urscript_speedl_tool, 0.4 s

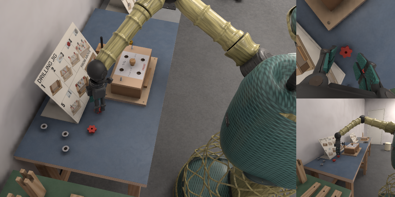R -170 1048 761, -8 100 -4, 45 0 -89, 58. Base. Camera 1115, 6 79 61, 100 -7 0

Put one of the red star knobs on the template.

speedl(in_tool([0.005, -0.002, 0.059, -0.02, -0.01, -0.02]), a=5)
rq_move(122)
set_base([0.000, 0.000, 0.000])
